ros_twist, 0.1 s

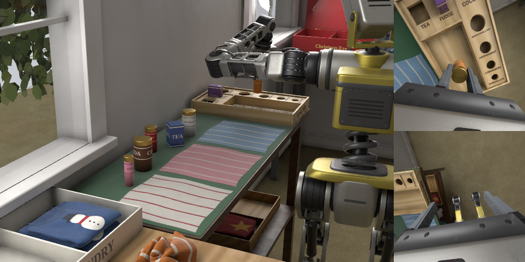R 466 14 271, 0 0 -100, 0 -100 0, 110. L 427 413 157, 11 12 -99, 72 -69 0, 32. Base. Camera -1630 16 678, 90 28 -34, 30 -95 1

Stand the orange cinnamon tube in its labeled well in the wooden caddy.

right_twist: {linear: {x: 0.000, y: 0.000, z: 0.000}, angular: {x: 0.00, y: 0.00, z: 0.00}}
right_gripper: {position: 0.110}
left_twist: {linear: {x: 0.184, y: -0.148, z: 0.003}, angular: {x: 0.00, y: 0.01, z: -0.30}}
left_gripper: {position: 0.027}
cmd_vel: {linear: {x: 0.000, y: 0.000}, angular: {z: 0.00}}
